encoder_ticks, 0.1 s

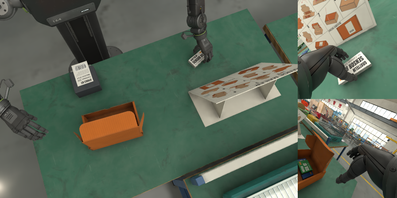R joints 39 81 -36 123 78 -35 22, 502 -250 1101, 28 34 -90, 85 34 40, 74, tips 12 -4 105, 18 83 106, 3 83 106, -11 83 103, -23 82 89. L joints 28 93 -75 102 23 -18 85, 387 505 829, 3 -8 -100, -95 -31 0, 60, tips 13 -4 105, 18 -76 106, 3 -78 105, -10 -79 102, -23 -80 90. Torso joints 762. Base. Camera 809 28 1927, -28 13 -95, 41 91 0
2493,2974,1638,3449,2938,1645,2299,74,12,-4,105,18,83,106,3,83,106,-11,83,103,-23,82,89,2370,3107,1200,3209,2315,1847,3012,60,13,-4,105,18,-76,106,3,-78,105,-10,-79,102,-23,-80,90,762,0,0,2048

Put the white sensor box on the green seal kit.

2493,2974,1638,3450,2937,1646,2300,74,12,-4,105,18,83,106,3,82,106,-10,83,103,-23,83,88,2369,3088,1190,3192,2277,1849,3045,59,13,-6,105,18,-75,106,3,-76,105,-10,-78,102,-23,-79,90,762,0,0,2048
